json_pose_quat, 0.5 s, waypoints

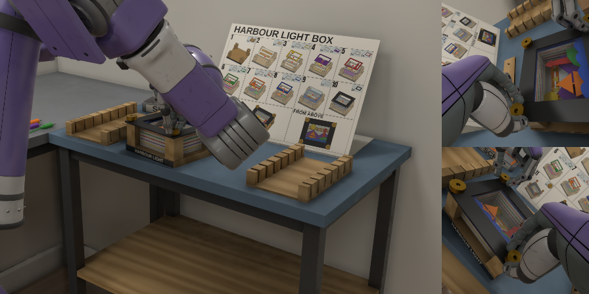R 448 10 91, -1 0 -100, 95 30 -1, 16, tips 17 32 124, 23 63 125, 6 65 125, -10 41 59. L 583 141 90, 1 1 -100, -37 93 0, 17, tips 16 -31 124, 23 -63 125, 6 -64 125, -10 -40 59. Base. Camera -526 -816 503, 77 55 -34, 59 -81 2
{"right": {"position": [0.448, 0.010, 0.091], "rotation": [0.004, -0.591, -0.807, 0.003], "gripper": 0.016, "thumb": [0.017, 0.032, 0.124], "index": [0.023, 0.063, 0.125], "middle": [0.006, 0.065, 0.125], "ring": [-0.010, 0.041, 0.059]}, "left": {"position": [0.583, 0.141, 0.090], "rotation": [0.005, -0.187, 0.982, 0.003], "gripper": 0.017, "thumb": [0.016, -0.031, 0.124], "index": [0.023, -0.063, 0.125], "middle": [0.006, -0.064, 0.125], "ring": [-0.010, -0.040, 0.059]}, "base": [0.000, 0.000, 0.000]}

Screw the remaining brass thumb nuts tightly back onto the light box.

{"right": {"position": [0.448, 0.008, 0.091], "rotation": [0.001, -0.518, -0.855, 0.004], "gripper": 0.022, "thumb": [0.016, 0.030, 0.124], "index": [0.024, 0.066, 0.125], "middle": [0.007, 0.067, 0.125], "ring": [-0.010, 0.041, 0.061]}, "left": {"position": [0.584, 0.139, 0.091], "rotation": [0.004, -0.271, 0.963, 0.001], "gripper": 0.022, "thumb": [0.016, -0.028, 0.124], "index": [0.024, -0.066, 0.125], "middle": [0.006, -0.066, 0.125], "ring": [-0.010, -0.040, 0.060]}}
